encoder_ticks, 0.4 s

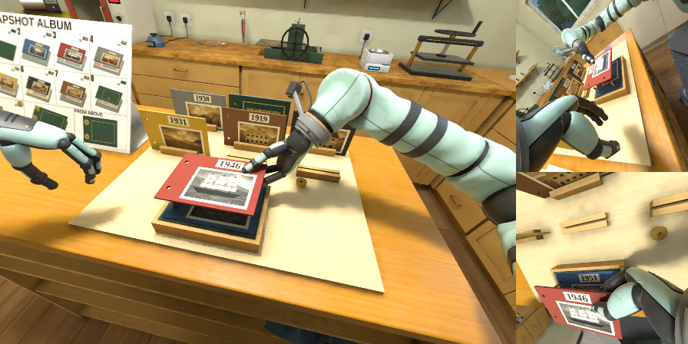R joints 91 65 -50 100 -80 89 -73, 518 -56 99, -23 96 -13, 0 -14 -99, 0, tips 11 34 104, 19 43 105, 4 44 105. L joints 85 81 -38 101 147 -95 -1, 526 223 101, 0 0 -100, -25 97 0, 36, tips 13 -15 104, 20 -63 105, 6 -64 105. Torso joints 110. Base. Head -10 23. Camera 255 -16 334, 73 -16 -66, -17 -98 6
3080,2785,1483,3186,1142,3063,1219,0,11,34,104,19,43,105,4,44,105,3018,2968,1615,3203,3717,965,2039,36,13,-15,104,20,-63,105,6,-64,105,110,0,0,2048,1933,2311

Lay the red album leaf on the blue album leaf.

3103,2773,1467,3160,1144,3105,1215,0,14,62,89,16,26,96,4,31,97,3017,2968,1615,3202,3717,965,2038,36,13,-15,104,20,-64,105,6,-63,105,110,0,0,2048,1934,2311
